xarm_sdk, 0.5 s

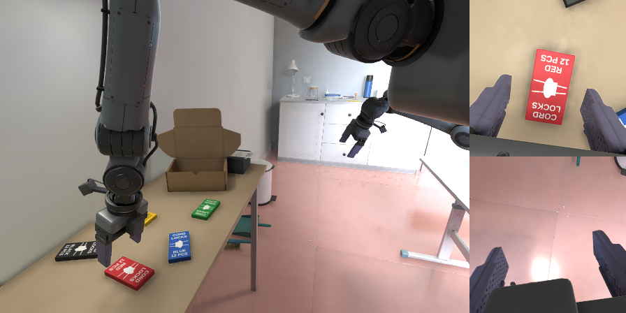R 577 -173 103, 40 14 -90, 91 -19 37, 94. L 150 712 87, 19 24 -95, 77 -64 -1, 75. Base. Camera -367 557 478, 91 -20 -35, -23 -97 -2
right.set_servo_cartesian([576.8, -172.8, 102.8, 157.5, -12.0, 83.0])
right.set_gripper_position(850)
left.set_servo_cartesian([149.9, 711.7, 86.7, -179.7, -17.9, 50.2])
left.set_gripper_position(678)
base.move(0.0, 0.0, 0.0)

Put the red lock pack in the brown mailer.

right.set_servo_cartesian([576.9, -172.7, 102.7, 157.5, -11.9, 83.0])
left.set_servo_cartesian([153.0, 710.0, 66.7, -179.6, -18.0, 50.2])
left.set_gripper_position(642)
base.move(0.0, -0.1, 0.0)
